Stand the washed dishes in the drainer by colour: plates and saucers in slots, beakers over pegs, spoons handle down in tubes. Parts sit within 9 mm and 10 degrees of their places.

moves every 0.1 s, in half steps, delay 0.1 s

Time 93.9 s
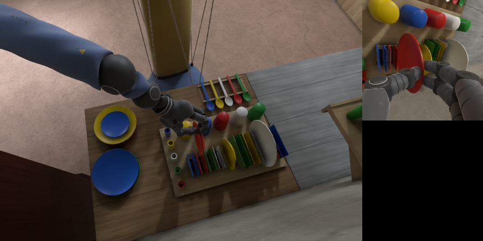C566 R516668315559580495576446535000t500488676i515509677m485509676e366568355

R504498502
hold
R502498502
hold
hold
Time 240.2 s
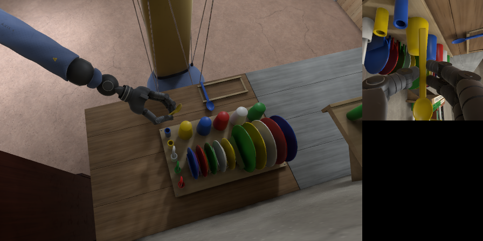C566 R485688335587548488517495598008t500484676i515514679m485516677e329583390

R462512445491490489500e509506491
R486512469
R497504488
hold
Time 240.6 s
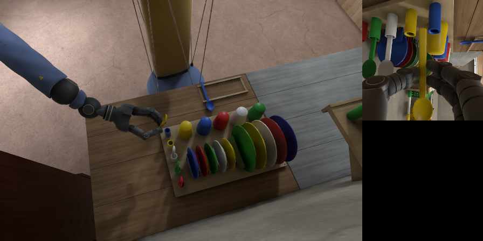C566 R478690325591541491510500600008t500484676i515514679m485516677e330584389

hold
R504498502500502498500
R510498495501502492500
R517498485501500482500
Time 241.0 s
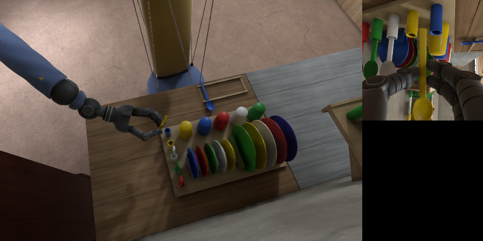C566 R478690325591540490511500599008t500484676i515514679m485516677e331585389

R528496472502502470500
R536498464502502464500
R538502468502502466500
R534508478502502474500t500509497i500490496
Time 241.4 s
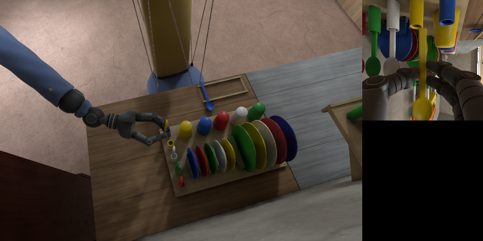C566 R484689318597521491510496599008t500484676i515514679m485516677e338595383

R521514491501502484500
R508518499
R502520504
R502518502500502500500
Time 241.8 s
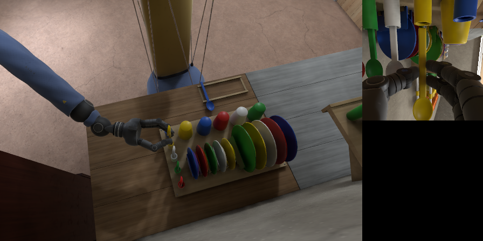C566 R488693316599512490510494599008t500484677i515514678m485516677e342602381

R502512502
hold
hold
hold
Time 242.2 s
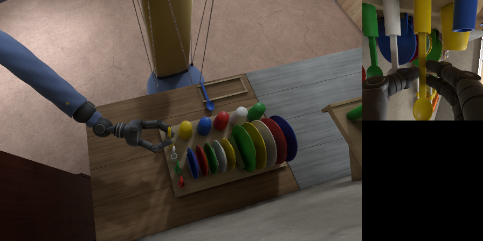C566 R488695316599512490511494599008t500484677i515514678m485516677e343603380

R500520502
R500544502e521524487
R502548502
R504536502
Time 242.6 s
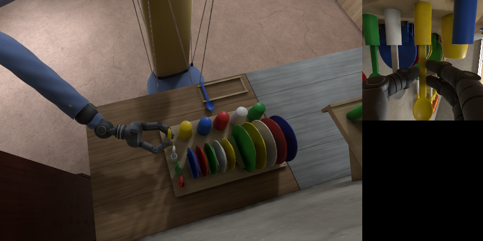C566 R488703316599512490511494599008t500484677i515514678m485516677e346607378

R500520502
hold
hold
hold
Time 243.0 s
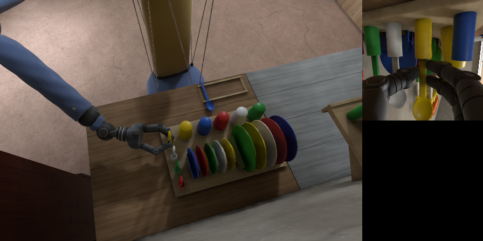C566 R488705316599512490511494599008t500484677i515514678m485516677e347608378

Rt500507497i500493497m500495498
Rt500502499i500498499m500498499
Rt500499500i500501500m500501500
Rt500498500i500502500m500502500
Rt500497500i500503500m500504500
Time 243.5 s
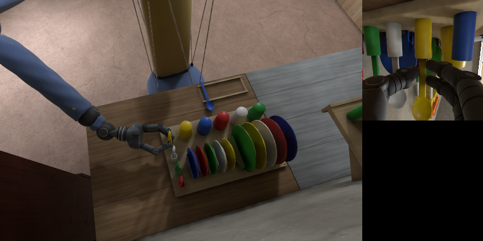C566 R488706316599512490511494599011t500482677i515515679m485517678e347608378

Rt500496500i500504500m500504500
Rt500489500i500513500m500512501
Ri500511500m500508501
Rm500506500
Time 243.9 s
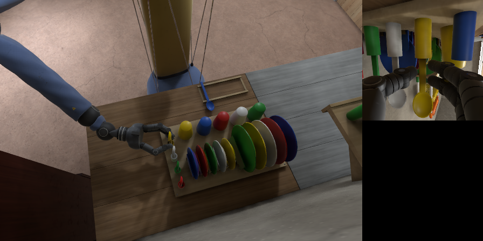C566 R488705316599512490511494599026t500475677i515523679m485525678e347608378

hold
hold
hold
R498496504
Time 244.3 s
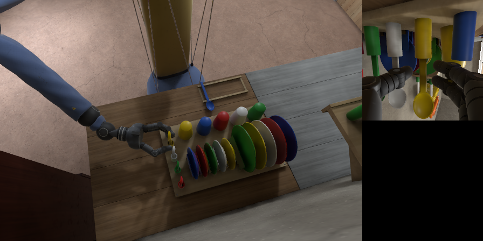C566 R488705316599512490511494599035t500470677i515528679m485528678e347608378

R478488505
R457476511
R460458529502502504500
R483444549505506508500
